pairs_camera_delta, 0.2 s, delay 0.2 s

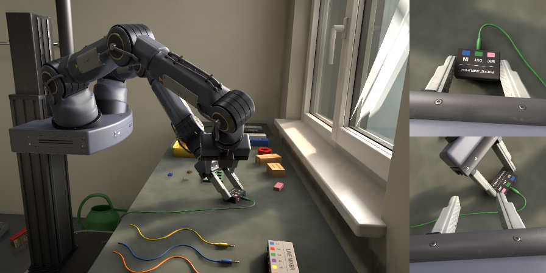R 39 81 808, -7 58 81, 100 0 9, 50. L 80 157 904, 56 80 -23, -58 18 -79, 59. Camera 391, 2 -97 -24

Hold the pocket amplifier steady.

R: position x=+0 y=+0 z=+0 rotation rx=-0.1 ry=+0.1 rz=+0.0 | L: position x=+2 y=+1 z=-1 rotation rx=+0.1 ry=-0.9 rz=+0.0 grip=-10
